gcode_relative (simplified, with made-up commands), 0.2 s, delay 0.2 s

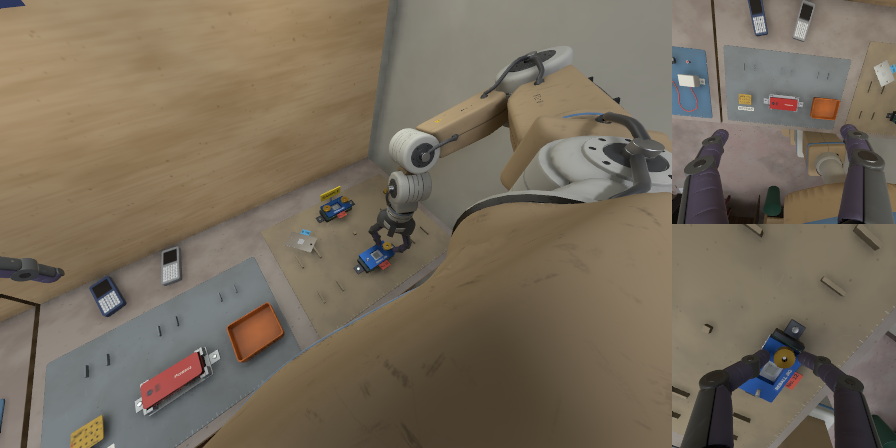R 213 -375 46, 0 0 -100, -93 -36 0, 32, tips 0 -24 146, 0 24 147. L 358 198 373, 0 0 -100, 0 -100 0, 126, tips 0 75 146, 0 -74 147. Base. Head -42 54. Camera 71 -50 605, 43 -39 -82, -67 -75 0

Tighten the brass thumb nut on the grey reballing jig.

T1 G91 G1 X0.0 Y-0.1 Z0.3 A0.2 B-0.1 C25.7 S29.4
T1 M100 (thumb) 0.0 2.9 0.0
T1 M100 (index) 0.0 -2.0 0.0
